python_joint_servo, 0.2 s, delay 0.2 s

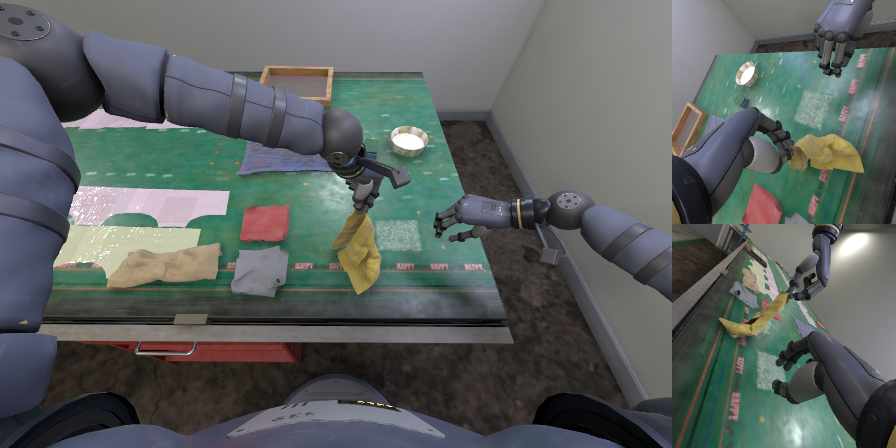R joints 27 68 -46 99 123 -46 -75, 469 -259 962, 12 32 -94, 32 88 34, 20, tips 15 29 124, 24 64 126, 6 65 125, -10 40 66, -21 40 60. L joints 105 12 -116 100 79 -50 56, 487 -52 1038, -17 13 -98, -77 60 21, 0, tips 17 -43 122, 24 -55 125, 7 -53 124, -10 -43 56, -22 -42 51. Torso joints 799. Base. Head 0 55. Camera 122 0 1499, 57 0 -82, 0 -100 0
right.servo_j([0.475, 1.192, -0.796, 1.727, 2.154, -0.805, -1.301])
right.gripper.move(0.020)
right.move_thumb(0.015, 0.029, 0.124)
right.move_index(0.024, 0.064, 0.126)
right.move_middle(0.006, 0.065, 0.125)
right.move_ring(-0.010, 0.040, 0.066)
right.move_little(-0.021, 0.040, 0.060)
left.servo_j([1.827, 0.211, -2.019, 1.737, 1.384, -0.865, 0.973])
left.gripper.move(0.000)
left.move_thumb(0.017, -0.043, 0.122)
left.move_index(0.024, -0.055, 0.125)
left.move_middle(0.007, -0.053, 0.124)
left.move_ring(-0.010, -0.043, 0.056)
left.move_little(-0.022, -0.042, 0.051)
torso.move(0.799)
base.move(0.000, 0.000, 0.000)
head.move(0.001, 0.960)

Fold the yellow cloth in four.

right.servo_j([0.475, 1.191, -0.797, 1.727, 2.154, -0.805, -1.300])
right.move_middle(0.006, 0.064, 0.126)
left.servo_j([1.754, 0.168, -2.021, 1.640, 1.337, -0.841, 0.954])
left.move_thumb(0.018, -0.057, 0.116)
left.move_index(0.022, -0.045, 0.121)
left.move_middle(0.005, -0.046, 0.120)
left.move_ring(-0.010, -0.043, 0.055)
